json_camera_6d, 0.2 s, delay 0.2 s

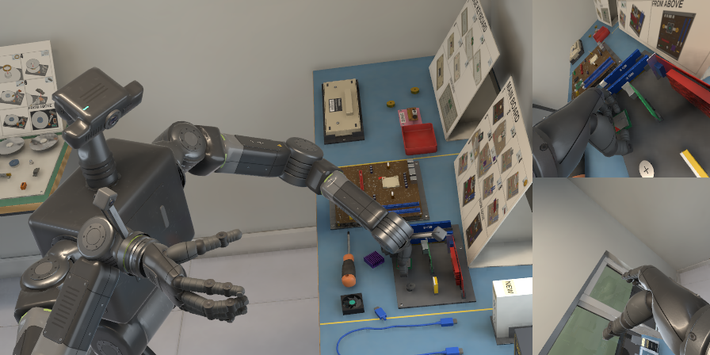R -43 121 1182, 98 -17 -5, 6 63 -78, 96, tips 15 -12 123, 21 106 124, 4 106 125, -13 107 122, -28 104 102. L 333 212 2050, 16 80 58, -12 60 -79, 21, tips 17 -21 107, 17 -70 108, 6 -44 67, -9 -40 59, -22 -39 54. Base. Camera 1435, -16 -79 -59
{"right": {"position": [-0.043, 0.121, 1.182], "rotation": [-0.162, -0.762, -0.627, 0.063, 0.627, -0.777], "gripper": 0.096, "thumb": [0.015, -0.012, 0.123], "index": [0.021, 0.106, 0.124], "middle": [0.004, 0.106, 0.125], "ring": [-0.013, 0.107, 0.122], "little": [-0.028, 0.104, 0.102]}, "left": {"position": [0.333, 0.212, 2.050], "rotation": [0.981, -0.057, -0.187, -0.116, 0.601, -0.791], "gripper": 0.021, "thumb": [0.017, -0.021, 0.107], "index": [0.017, -0.070, 0.108], "middle": [0.006, -0.044, 0.067], "ring": [-0.009, -0.040, 0.059], "little": [-0.022, -0.039, 0.054]}, "base": [0.000, 0.000, 0.000]}

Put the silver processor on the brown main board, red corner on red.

{"right": {"position": [-0.043, 0.120, 1.182], "rotation": [-0.161, -0.762, -0.628, 0.062, 0.627, -0.777], "gripper": 0.096, "thumb": [0.015, -0.012, 0.123], "index": [0.021, 0.106, 0.124], "middle": [0.004, 0.106, 0.125], "ring": [-0.013, 0.107, 0.122], "little": [-0.028, 0.104, 0.102]}, "left": {"position": [0.333, 0.212, 2.050], "rotation": [0.981, -0.057, -0.187, -0.116, 0.601, -0.791], "gripper": 0.027, "thumb": [0.016, -0.018, 0.107], "index": [0.016, -0.076, 0.108], "middle": [0.006, -0.044, 0.072], "ring": [-0.009, -0.040, 0.062], "little": [-0.021, -0.039, 0.056]}, "base": [0.000, 0.000, 0.000]}
